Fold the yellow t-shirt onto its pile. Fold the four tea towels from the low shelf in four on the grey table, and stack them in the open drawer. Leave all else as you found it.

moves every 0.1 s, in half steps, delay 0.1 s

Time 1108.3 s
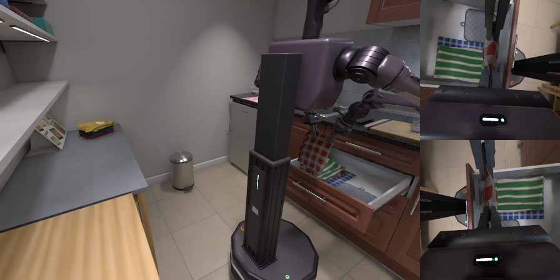C523 R662617506470589534585509551005e697547410 L653617522516589458415491448005e587543601

R505532503500500498500 L505532503502500499500
R515526508501500496500 L515526508503500497500
R523522514501498494500 L523522514503500497500e513502497
R531522518 L530522520503500497500e517500498
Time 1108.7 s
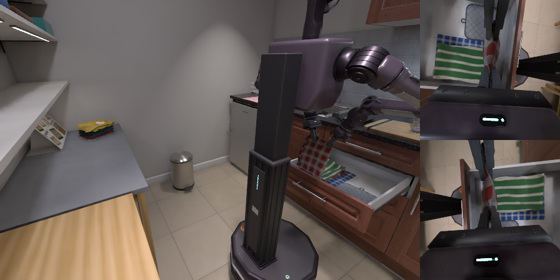C523 R665624508472590535586507551005e696550411 L655624523517590459414493449005e588546600

R534522519501500496500 L534520521503500495500
R534520519503500497500e506500516 L532520519
R531520516503500497500e506498518 L531518518503498497500
R529518516501500496500 L531518518503498497500
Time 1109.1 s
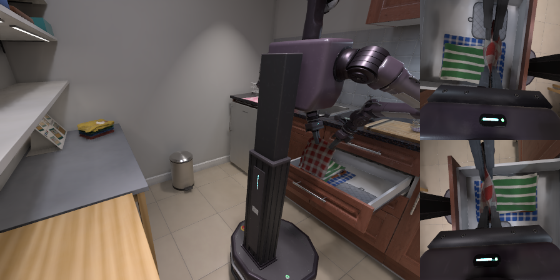C523 R672629512474590536586504552005e696550415 L663629528520590461414496449005e591547599

R529518516499500496500 L529520516503500497500
R529520516501500496500 L529520518503500497500
R529520516501500496500 L529518518
R527520515501500496500 L529518516503500497500
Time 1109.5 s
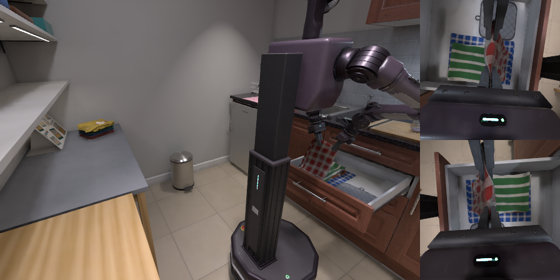C523 R679634516477590537586501551005e697551418 L669634532522590462414499449005e595548598

R527520515501500496500 L529520518505500497500
R527522515501500496500 L527522517
R527522515501500496500 L527522515503498497500
R525522515499500496500 L525522515
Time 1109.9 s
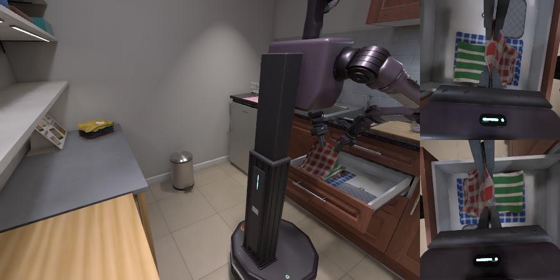C523 R686639520480590537586498551005e697553423 L676639536523591464414501449005e599550596

R523522514501500496500 L523522514503500497500
R522522512501500496500 L521522514505500497500
R518520509501500496500 L520520511
R516518508 L516518510
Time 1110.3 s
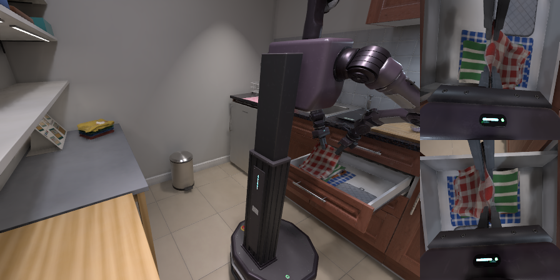C523 R691644524482591538586496551005e697554427 L682644539525591467414504449005e602552594

R515518508500498498500 L514516510502500499500
R511516507 L513514507503500497500
R511512505499500496500 L509512506
R507508504 L507510504
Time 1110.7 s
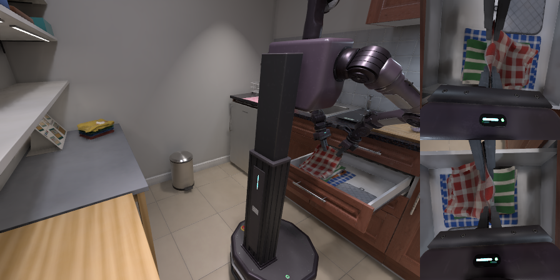C523 R695648526483591538585494552005e696555431 L685648541526591468414506449005e604553592

R505506503 L505508503
R504506501 L503504503502498499500
hold
hold
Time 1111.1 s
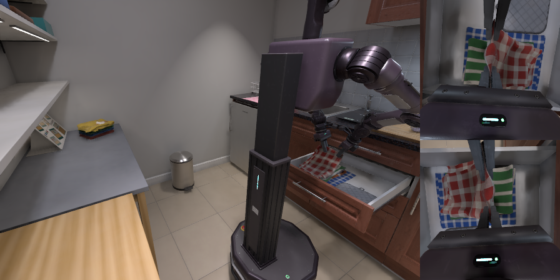C523 R696650527484591538586493551005e696556432 L686650542526591469415507448005e605554591

L498498500
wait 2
R502502500 L502502500
R506506501500500498500 L506504501
R507508504501500496500 L507508504
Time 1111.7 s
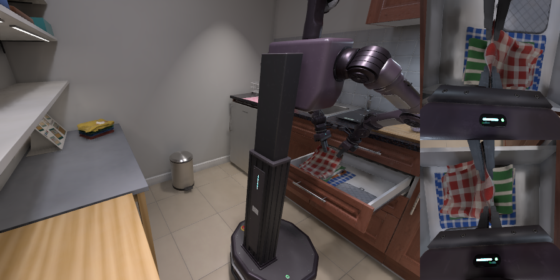C523 R696651527485591538586493551005e696556433 L687651542526591469415507448005e606554591

R511512505501500496500 L511512507502500499500
R513516505501500496500 L513516507
R513518505501500496500 L513516507502500499500
R513518507501500496500 L513518507
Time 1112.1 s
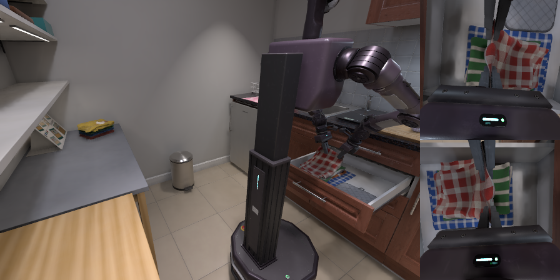C523 R699654528487591539585490551005e695557435 L690654544527591469415508449005e608555589

R513518507501498494500 L513518505503500497500
R511518505 L511518507
R511518505501500496500 L511518507502498499500
R511520505501500494500 L511518507
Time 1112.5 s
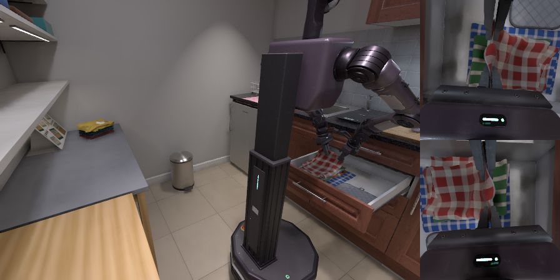C523 R702658530489591540585487551005e694558438 L693658546528591471415510449005e610557586

R509520504501500494500 L511520505
R509520504 L509520504502500500500
R509522504499500496500 L507520506504500501500
R505522503500500494500 L507520506
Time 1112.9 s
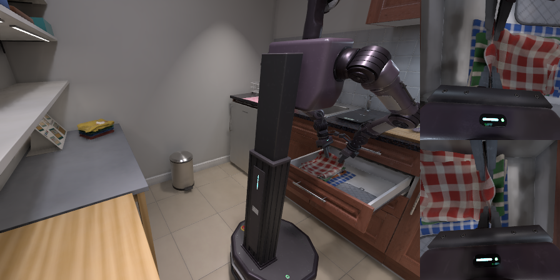C523 R705663531492591540585484551005e692560441 L695663547528592472415510449005e614559583

R502522500 L503520503
R500518500500500498500 L500520500
R499516498502500499500 L500516498
R499514498 L498514500
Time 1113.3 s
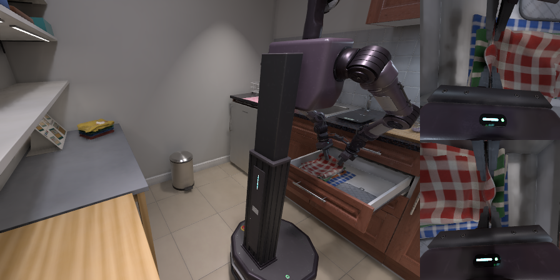C523 R706668532495591541584482551005e690562444 L696668548527592473415510449005e616560579

R498510500500500498500 L498512500
R498508500 L498508500
R498504500 L498504500
hold
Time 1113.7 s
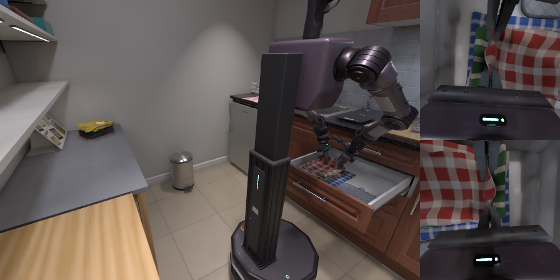C523 R705671532495591541584481551005e689563446 L696671548528592473415510449005e617562577

R499500498
hold
hold
hold
R504496501500500498510 L503498503500500500510
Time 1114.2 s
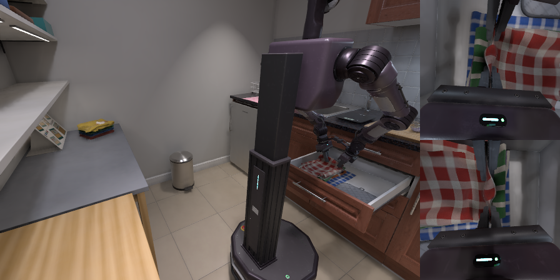C523 R705671532495591541584481551005e689563446 L696671548528592473415510449005e617562577

R507496504500500498517 L507496504500500500517
R509496504500500500500 L509496504
R509496504500500500528 L509496504500500500528
R509494504 L509496504
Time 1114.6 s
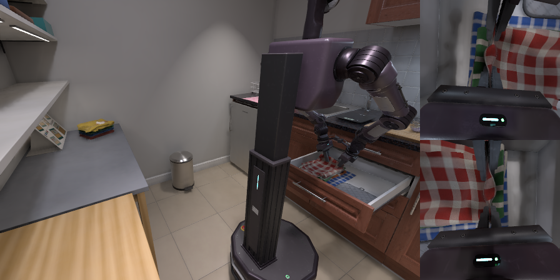C523 R707671533496591541584481550007e689563447 L698671549527592473415510449012e619561576

R509494506500500500523 L509496504500500500518
R509494506 L507496504
R507496504 L507496504
R504496501 L503498503
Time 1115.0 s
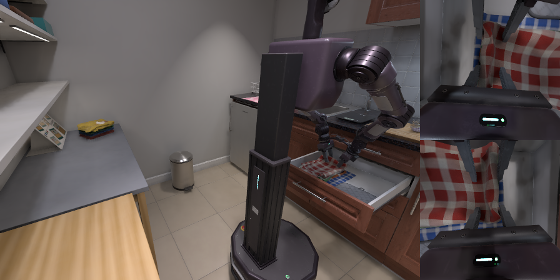C523 R709670535496591541584481550044e689562450 L700671550527592472415510449044e621561575

L500498500
hold
hold
R502498500503500497500 L503496503503498497500
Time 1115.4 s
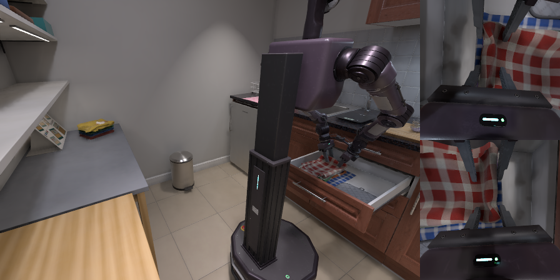C523 R710670535496591541584481550044e689562450 L701671550527592472415510449044e622561574

R504498501504500493500 L509496504504498493500
R506496501504500491500 L513498507504500491500
R508496502506500491497 L515498508507500489500
R508496502506500491500 L513496507507500489500
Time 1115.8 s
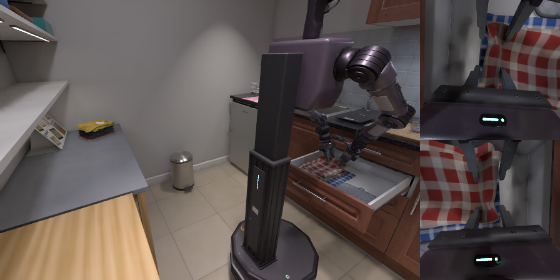C523 R712670536500590544583475550044e689562448 L704670552532591476416516449044e621561575

R508496502505500489494 L513496505506500491496
R507496504505500489500 L515498508506500491500
R509498504506500491500 L513498507504500491494
R507498504506500493500 L511498507504500491500
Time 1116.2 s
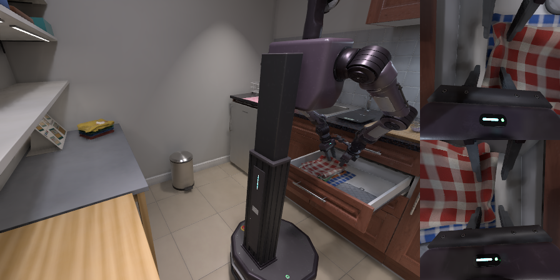C523 R714669537507588548581467549038e689563446 L707670554539590480417524450044e620561575

R505498503504500493500 L509498504504500493500
hold
R500496500500500498497
hold
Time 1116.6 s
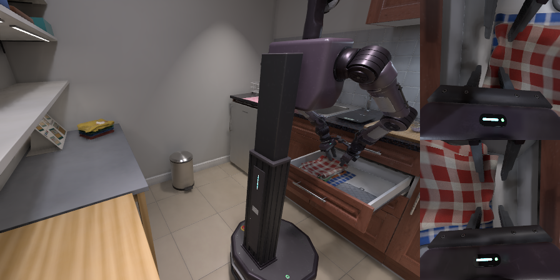C523 R715670537510586550580463548038e688564445 L709670555542589482418529450038e620562575

R498498500500500500497
R498498500500500500497
hold
R499498498 L498498500
hold
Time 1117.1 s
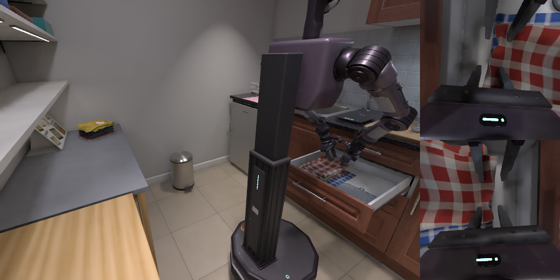C523 R715669538511586550579463548035e688564445 L709670555542589482418529450038e620562575

hold
hold
R497492497e508494502 L496490499500500498500e502492507
R495484497 L496480499503500497500
R491474494502500499500 L494472499503500495500
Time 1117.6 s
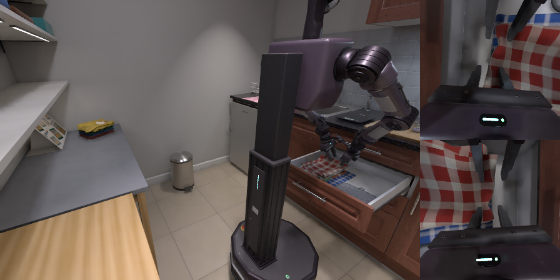C523 R715668537511586550579463548035e689563445 L708669555543589482418529450038e619561576

R486468488 L490464498503500495500
R481462485500500500500 L482458498
R477458484497500503503 L477456494500502502500
R476458481494502507500 L467458492499502506500
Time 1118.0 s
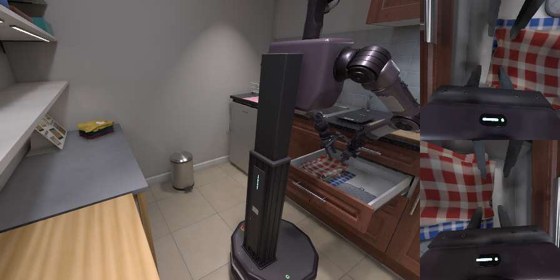C523 R712661535511586550580462548035e692561438 L706661554545588484419532451038e614559583

R472458481491504510504 L460462488498502508500
R469460478491504512500 L454464486498502510500
R467462477491502512505 L450466487498502510500
R467462477491502512500 L450466487498502510500
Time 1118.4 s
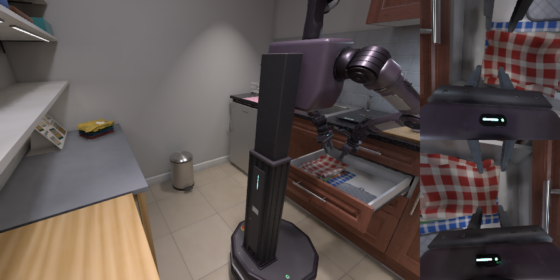C523 R706652530505590544583472548035e695557432 L697653552539590482416526452038e608555589

R470460478489504510508 L452464488498502510504
R473460477490504508500 L457460491498502510500
R473460477490502506500e512482495 L460460496499502510506
R473460477490502506500e513480499 L462460496501502511500e496474516
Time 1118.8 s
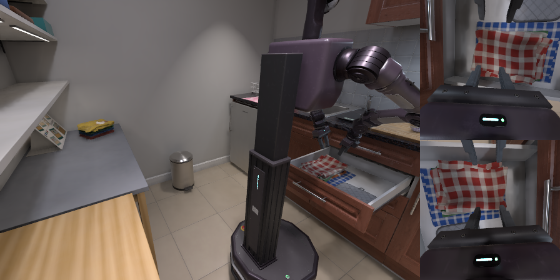C523 R699644525500593537586481547043e696555428 L687645550532593480414520453045e603551594

R475458477490504506505 L462458496501502513503
R475458477490504506500 L461456498501502513500
R475460477488502505500 L465454499503500513500
R478464480491502504500 L471460501501500511500
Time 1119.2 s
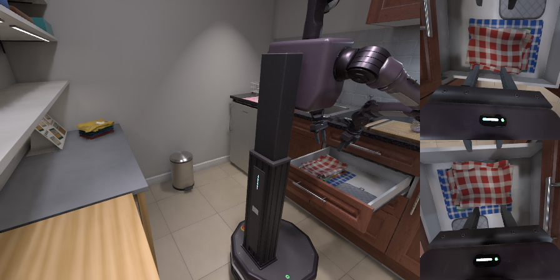C523 R694634520497595530588488546048e699551426 L678635550523595481412512454047e600545598

R484470483493502504500 L477466502502502509503
R489478487 L482476499500502506500
R490484491496500501503 L488482499501500504500
R493492494
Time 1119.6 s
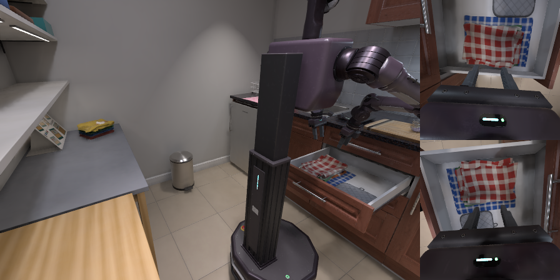C523 R691629517495597525589492545048e700549426 L674629550518597481411507454050e600542600

L498496500
hold
R499500498500500500503
hold
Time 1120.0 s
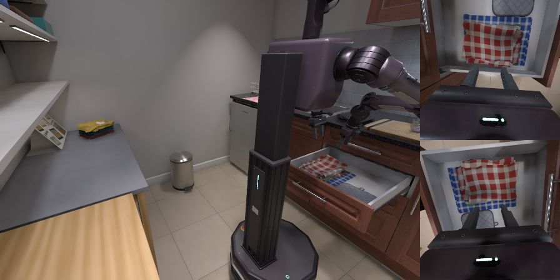C523 R690628517495597524589493546051e700548427 L673628550517597482411507454050e600542600

hold
R499488489500500500505 L492490500500500500505
R497476479500500500517 L483478504501500502517
R494464466498500501500 L473462510
R495454455496500501529 L468452511501500502530
